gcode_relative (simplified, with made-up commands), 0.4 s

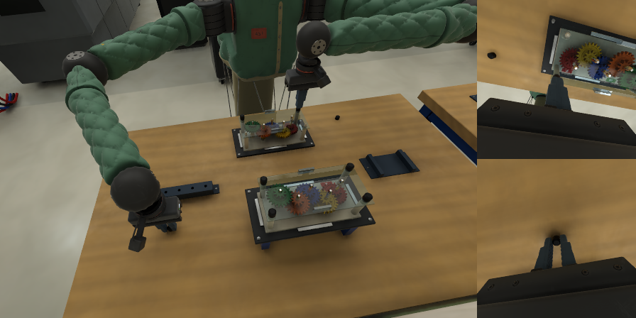R 876 -479 19, 0 0 -100, -4 -100 0, 15. L 572 -7 111, 0 0 -100, -4 -100 0, 0. Camera 1126 -302 587, -61 8 -79, 19 98 -5

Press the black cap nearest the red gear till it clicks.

T1 G91 G1 X-0.3 Y0.0 Z0.3 A0.0 B0.0 C0.0 S0.0
T2 G91 G1 X-0.6 Y0.7 Z-15.9 A0.0 B0.0 C0.0 S0.3
